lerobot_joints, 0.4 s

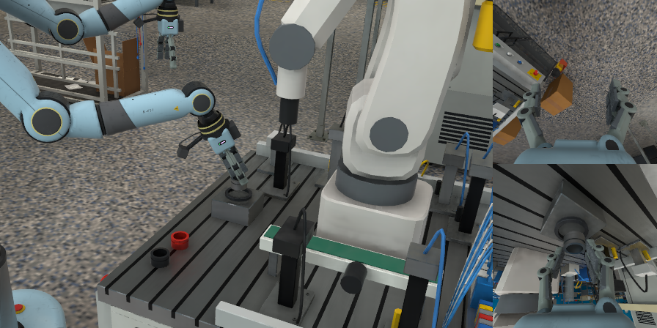R joints 33 8 67 5 -71 5, 657 -321 100, 47 -6 -88, 13 99 1, 39. L joints 53 0 62 0 -115 0, 616 241 242, 0 0 -100, 0 100 0, 104. Torso joints 527. Camera 222 -1385 661, 35 84 -42, 93 -37 5
{"right_j1.pos": 33.1, "right_j2.pos": 7.7, "right_j3.pos": 67.2, "right_j4.pos": 4.7, "right_j5.pos": -71.2, "right_j6.pos": 4.6, "right_grip.pos": 37, "left_j1.pos": 53.4, "left_j2.pos": 0.0, "left_j3.pos": 62.4, "left_j4.pos": -0.1, "left_j5.pos": -115.0, "left_j6.pos": -0.1, "left_grip.pos": 100, "t1.pos": 527.5}

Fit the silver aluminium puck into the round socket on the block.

{"right_j1.pos": 32.8, "right_j2.pos": 8.0, "right_j3.pos": 67.0, "right_j4.pos": 5.0, "right_j5.pos": -70.7, "right_j6.pos": 4.7, "right_grip.pos": 26, "left_j1.pos": 53.4, "left_j2.pos": 0.0, "left_j3.pos": 62.4, "left_j4.pos": 0.0, "left_j5.pos": -115.0, "left_j6.pos": -0.1, "left_grip.pos": 100, "t1.pos": 527.5}
